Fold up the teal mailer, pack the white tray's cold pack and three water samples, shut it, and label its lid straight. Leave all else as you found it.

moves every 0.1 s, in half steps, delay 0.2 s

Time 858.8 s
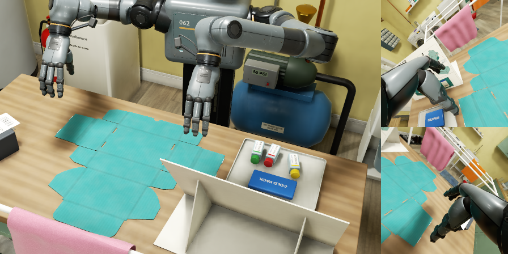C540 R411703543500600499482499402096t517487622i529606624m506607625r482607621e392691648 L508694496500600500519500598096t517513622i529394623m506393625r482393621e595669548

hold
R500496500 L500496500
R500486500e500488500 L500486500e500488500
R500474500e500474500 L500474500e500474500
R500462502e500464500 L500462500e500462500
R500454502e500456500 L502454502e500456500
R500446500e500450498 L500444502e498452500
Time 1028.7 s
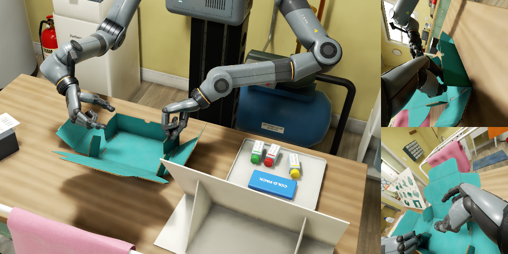C540 R444713514592537484475522406037t517510624i527582625m506543574r487540567e434711629 L491735522478584450597515483000t509459622i524453622m506455563r486457557e607690569

R465504478520518479500
R478506484512512488500
hold
hold
hold
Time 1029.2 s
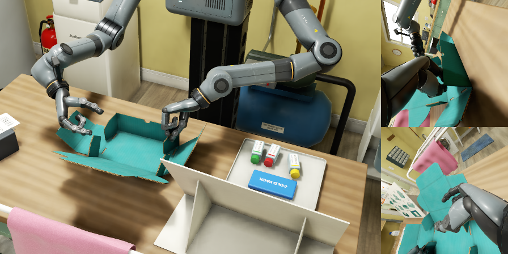C540 R436713509594525475467539414037t517510624i527582625m506543574r487540567e433708626 L491735522478584450597515483000t509459622i524453622m506455563r486457557e607690569

hold
hold
R497506493
R495506493
hold
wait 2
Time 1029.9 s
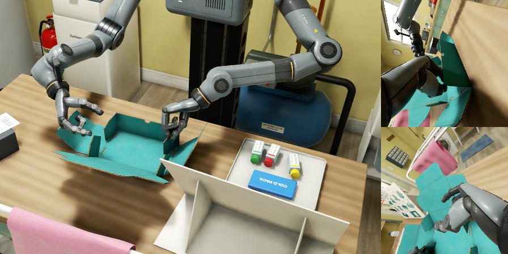C540 R436713509594525475467539414037t517510624i527582625m506543574r487540567e433708625 L491735522478584450597515483000t509459622i524453622m506455563r486457557e607690569

R500534502
R503564507
R505574507
R506564503
R504540499
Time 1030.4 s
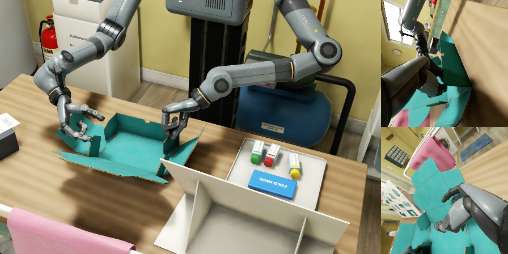C540 R437721510594525475467539414037t517510624i527582625m506543574r487540567e434709627 L491735522478584450597515483000t509459622i524453622m506455563r486457557e607690569

hold
hold
hold
R499512506498500500500
R502518514496500501500
R507512519504500499500
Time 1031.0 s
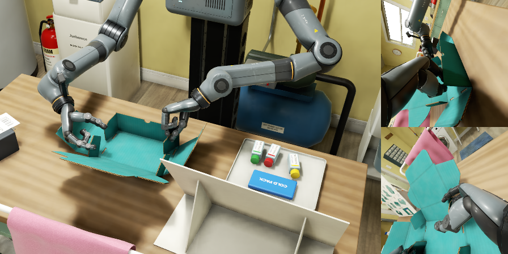C540 R438728511594525475467539414037t517510624i527582625m506543574r487540567e436711628 L491735522478584450597515483000t509459622i524453622m506455563r486457557e607690569

R510502524513500494500
R511500530515500494500
R513502534513500496500
R514508537511498498500
R514514537511498496500
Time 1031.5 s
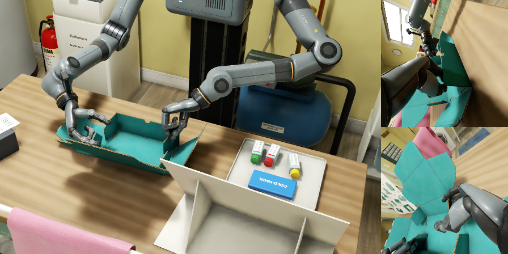C540 R440728517594524476467543416037t517510624i527583625m506543574r487540567e437714634 L491735522478584450597515483000t509459622i524453622m506455563r486457557e607690569

R515518535511500496500
R513522532511500496500
R507520519i500503499
Ri500504499
Ri500504500
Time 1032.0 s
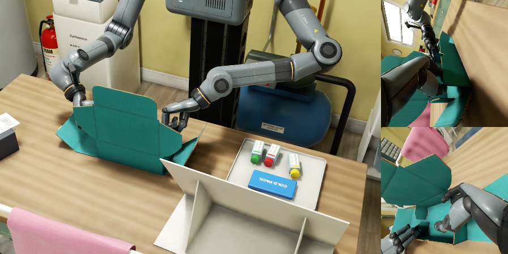C540 R444728527594524477468549419035t517510624i527580625m506543574r487540567e439717643 L491735522478584450597515483000t509459622i524453622m506455563r486457557e607690569

hold
R498518500504500499500i500505500
R498524500491500503500
R500532500479500507500i500505500
R500536500472500508500
R500538500470500509500i500506500
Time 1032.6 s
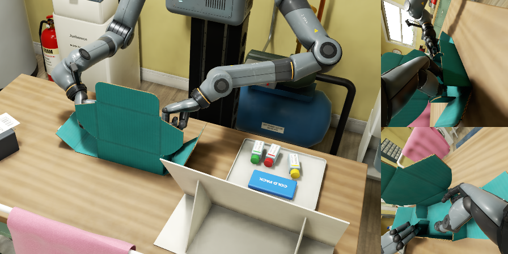C540 R445729528594524476467544416036t517509624i527581625m506543574r487540567e440718645 L491735522478584450597515483000t509459622i524453622m506455563r486457557e607690569

R503542496470500509500i500506500
R503544496475500506500
R499538496489500502500
R498534498502500500500
R498532500t497506500i500496500
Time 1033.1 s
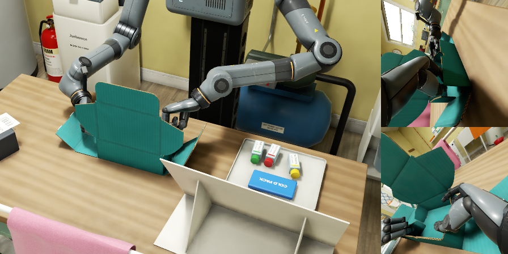C540 R446733528591525468465511407038t519509624i527584625m506543574r487540567e446721648 L491735522478584449597515483000t509459622i524453622m506455563r486457557e607690569

Rt497514499i499486499m500500499r500500497
Rt498522497i498478497m500500497 L497506493500500500500
Rt498522496i498478496m500500497r500500497
Rt498515497i499486497m500500497r500500497
Rt497507499m500500497r500500497
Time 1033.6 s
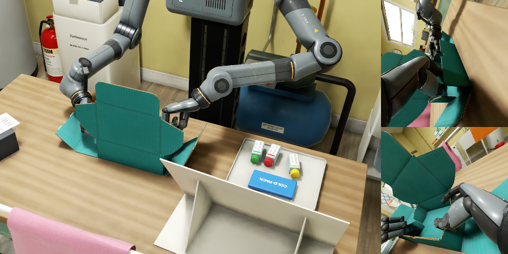C540 R446733528591527468464510407022t521520623i526573624m506544571r487540564e446721648 L491735522478584450597515483000t510460622i524452622m506455563r486457557e607690569

Rt497502500i500498500m500500497r500500497
Rm500500497r500500497 L496502497500500500500
Rm500500497
Rm500500497r500501498
Rm500500497r500501498
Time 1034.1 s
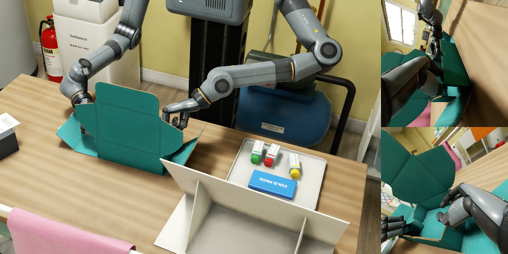C540 R446734527591527468465510407005t522532621i525562622m506545567r487540560e446721648 L491735522478583449597516483000t510460622i524453622m506455563r486457557e608690569

Rt496498500i500502500 Lt508480493i499515492
Rt496493501i501507501r500501499 Lt503493498i500505498
Rt495489502i501510502r500501499 Lt500501500i500499500
Rt495488502i501512502r500501499 Lt500501500i500499500
Rt495488501i501512502r500501500 Lt500501500i500498500
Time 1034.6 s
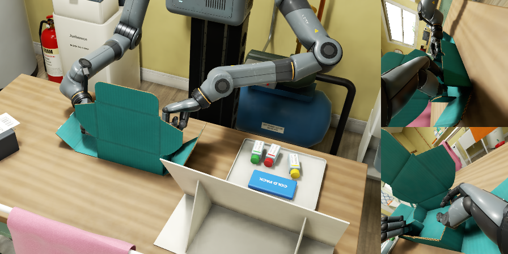C540 R446734527591526468464510407009t522529622i525564622m506545563r487542557e446721648 L491735522477583450597516483000t510461622i524452623m506455563r486457557e608690569

Rt495489501i501511502m500500502r500500501 Li500499500
Ri501510501m500499504r500499503 Lt501501500i500498500
Rt496492500m500499505r500499504 L497504495t501502499i500497500
Ri501507500m500499505r500499504 Lt501503499
R498528500t496494500m500500505r500499503 L499504496t500502499
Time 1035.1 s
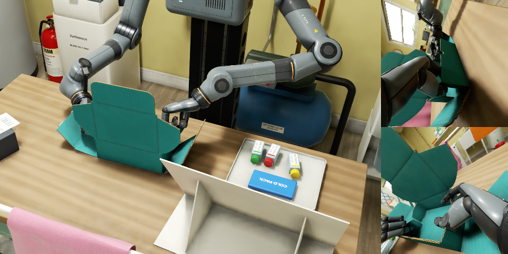C540 R446734528591527468464510407025t521518624i526574625m506544565r487542559e446721648 L490735522478583449597516483000t509463623i524450622m506455563r486457557e608690569

Ri500506500r500499503 Lt500503500i500497500m500500501r500500501
Rm500500504 Lt503503501i500494501m500500502r500501505
R496530499m500500504r500500502 L497498495500500498500t505504502i501492502m500502508
R496530497 L496472499501498494500t506505501i501491502m500501509r500501505
R494530497r500500501 L493444503t504504501m500501508r500501505
